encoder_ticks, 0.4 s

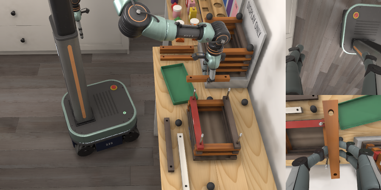R joints -8 65 79 67 -78 -81, 375 -611 1013, -1 0 -100, 32 95 0, 17, tips 0 -17 145, 12 17 147, -12 17 146. L joints -41 8 68 13 -27 84, 0 300 677, 0 0 -100, 0 -100 0, 126, tips 0 75 145, 12 -74 147, -12 -74 147. Torso joints 916. Base. Camera -223 -1403 2044, 23 60 -77, 94 -35 1
1954,2791,2948,2811,1165,1124,17,0,-17,145,12,17,147,-12,17,146,1581,2136,2818,2192,1740,3000,126,0,75,145,12,-74,147,-12,-74,147,916,0,0,2048

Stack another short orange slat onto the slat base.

2020,2757,2856,2789,1150,1051,3,0,11,129,12,-7,136,-12,-7,136,1582,2136,2818,2192,1740,3001,126,0,75,145,12,-74,147,-12,-74,147,916,0,0,2048
